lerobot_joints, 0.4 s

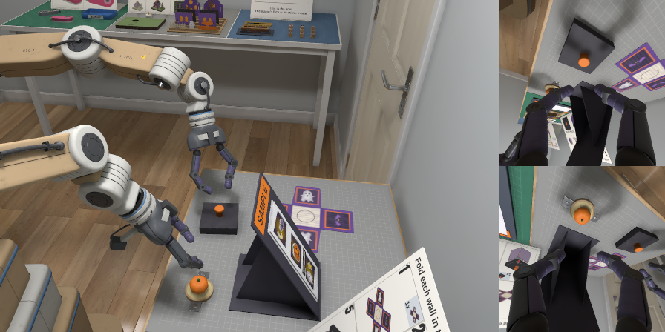R joints 118 15 -123 92 -48 -3 63, 555 -130 133, 50 15 -85, -26 96 1, 50, tips 0 -35 145, 0 32 146. L joints 101 0 -124 32 -43 47 -9, 605 82 113, 17 -47 -86, 91 41 -4, 32, tips 0 28 145, 0 -21 145. Torso joints 442. Base. Camera 611 -670 727, 8 80 -59, 100 -8 1
{"right_j1.pos": 118.3, "right_j2.pos": 14.9, "right_j3.pos": -122.6, "right_j4.pos": 91.5, "right_j5.pos": -48.0, "right_j6.pos": -3.2, "right_j7.pos": 63.0, "right_grip.pos": 40, "right_thumb_x.pos": 0.0, "right_thumb_y.pos": -34.7, "right_thumb_z.pos": 145.5, "right_index_x.pos": 0.0, "right_index_y.pos": 32.0, "right_index_z.pos": 146.2, "left_j1.pos": 101.2, "left_j2.pos": 0.0, "left_j3.pos": -123.6, "left_j4.pos": 31.9, "left_j5.pos": -43.2, "left_j6.pos": 46.6, "left_j7.pos": -8.9, "left_grip.pos": 26, "left_thumb_x.pos": 0.0, "left_thumb_y.pos": 28.2, "left_thumb_z.pos": 145.3, "left_index_x.pos": 0.0, "left_index_y.pos": -20.6, "left_index_z.pos": 145.0, "t1.pos": 441.7, "forward.pos": 0.0, "left.pos": 0.0, "turn_left.pos": 0.0}

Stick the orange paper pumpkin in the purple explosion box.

{"right_j1.pos": 118.1, "right_j2.pos": 14.2, "right_j3.pos": -122.8, "right_j4.pos": 90.6, "right_j5.pos": -48.1, "right_j6.pos": -3.5, "right_j7.pos": 62.9, "right_grip.pos": 43, "right_thumb_x.pos": 0.0, "right_thumb_y.pos": -35.4, "right_thumb_z.pos": 145.7, "right_index_x.pos": 0.0, "right_index_y.pos": 35.0, "right_index_z.pos": 146.5, "left_j1.pos": 100.7, "left_j2.pos": -2.4, "left_j3.pos": -126.3, "left_j4.pos": 28.8, "left_j5.pos": -41.3, "left_j6.pos": 47.3, "left_j7.pos": -9.0, "left_grip.pos": 29, "left_thumb_x.pos": 0.0, "left_thumb_y.pos": 27.0, "left_thumb_z.pos": 146.5, "left_index_x.pos": 0.0, "left_index_y.pos": -25.6, "left_index_z.pos": 146.0, "t1.pos": 441.7, "forward.pos": 0.0, "left.pos": 0.0, "turn_left.pos": 0.0}
